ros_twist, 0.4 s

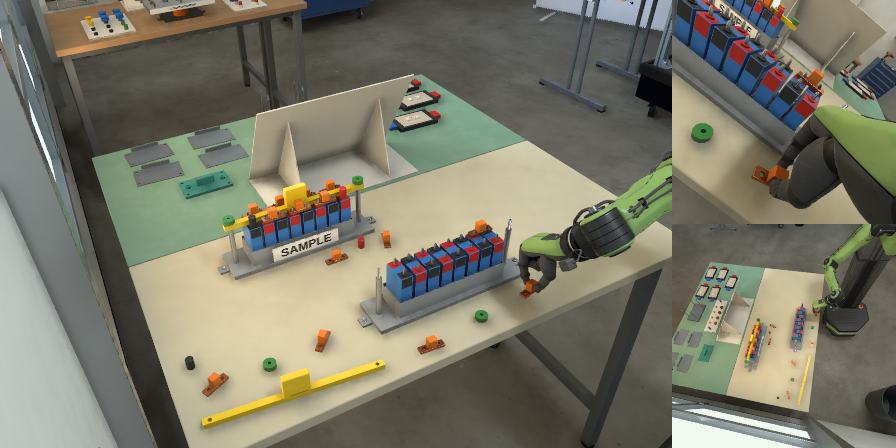R 382 -481 58, -1 -4 -100, -6 -100 4, 3, tips 15 33 124, 17 57 126, 6 45 63, -10 44 55. Base. Camera 1183 23 879, -45 -66 -60, -81 59 -4

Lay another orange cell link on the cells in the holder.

twist: {linear: {x: -0.001, y: 0.000, z: 0.079}, angular: {x: 0.00, y: 0.00, z: 0.00}}
gripper: {position: 0.000}
thumb: {thumb_x: 0.000, thumb_y: 0.000, thumb_z: 0.000}
index: {index_x: 0.000, index_y: 0.000, index_z: 0.000}
middle: {middle_x: 0.000, middle_y: 0.000, middle_z: 0.000}
ring: {ring_x: 0.000, ring_y: 0.000, ring_z: 0.000}
cmd_vel: {linear: {x: 0.000, y: 0.000}, angular: {z: 0.000}}
